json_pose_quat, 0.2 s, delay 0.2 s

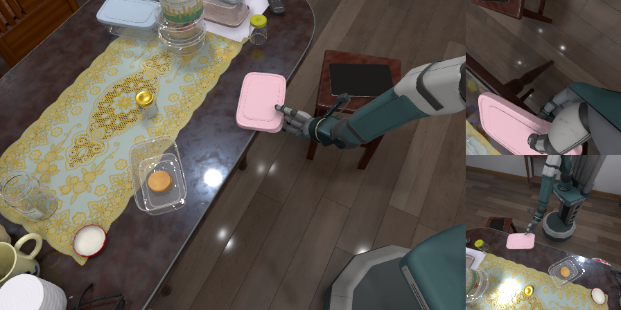R 600 304 7, 82 58 1, 7 -9 -99, 22, tips 15 29 124, 21 65 125, 4 67 125. Camera 19 569 840, 50 -11 -86, -27 -96 -4
{"arm": {"position": [0.600, 0.304, 0.007], "rotation": [0.609, -0.645, 0.285, -0.363], "gripper": 0.022, "thumb": [0.015, 0.029, 0.124], "index": [0.021, 0.065, 0.125], "middle": [0.004, 0.067, 0.125]}}

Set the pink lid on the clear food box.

{"arm": {"position": [0.602, 0.306, 0.006], "rotation": [0.609, -0.647, 0.283, -0.362], "thumb": [0.015, 0.027, 0.124], "middle": [0.004, 0.066, 0.125]}}
